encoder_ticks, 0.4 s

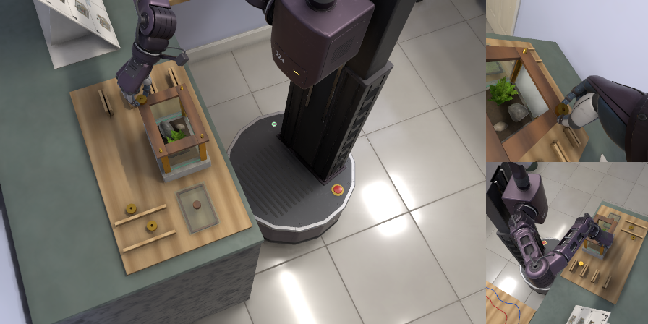R joints 120 56 -109 128 71 -70 71, 459 -148 1037, 0 0 -100, 99 10 0, 10, tips 9 22 105, 15 52 106, 6 37 58, -8 34 53, -18 34 48. Torso joints 633. Base. Camera 697 476 2066, -28 -31 -91, -77 64 2
3409,2684,806,3510,2861,1253,2857,10,9,22,105,15,52,106,6,37,58,-8,34,53,-18,34,48,633,0,0,2048

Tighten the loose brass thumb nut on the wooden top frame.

3409,2683,806,3509,2862,1252,2857,17,13,17,105,13,58,106,6,37,58,-8,34,53,-17,34,48,633,0,0,2048
